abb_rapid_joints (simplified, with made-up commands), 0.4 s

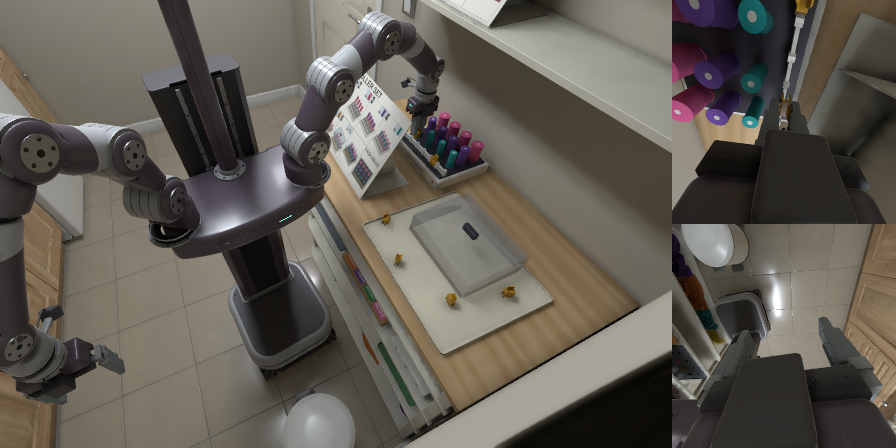R joints 43 12 25 102 0 41 -43, 322 -432 143, 0 0 -100, 0 -100 0, 94. L joints 97 33 21 75 0 50 -103, -1 652 116, 0 1 -100, -10 -100 -1, 16. Torso joints 725. Base. Camera 705 -101 840, -53 31 -79, 51 86 0
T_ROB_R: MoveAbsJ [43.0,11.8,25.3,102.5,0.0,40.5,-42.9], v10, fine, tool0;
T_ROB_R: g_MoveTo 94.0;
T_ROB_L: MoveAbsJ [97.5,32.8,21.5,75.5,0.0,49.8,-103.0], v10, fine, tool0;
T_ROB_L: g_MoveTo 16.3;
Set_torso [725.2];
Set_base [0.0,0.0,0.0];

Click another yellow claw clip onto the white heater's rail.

T_ROB_L: MoveAbsJ [97.5,34.9,22.5,74.9,0.0,47.4,-103.5], v60, fine, tool0;
T_ROB_L: g_MoveTo 0.3;
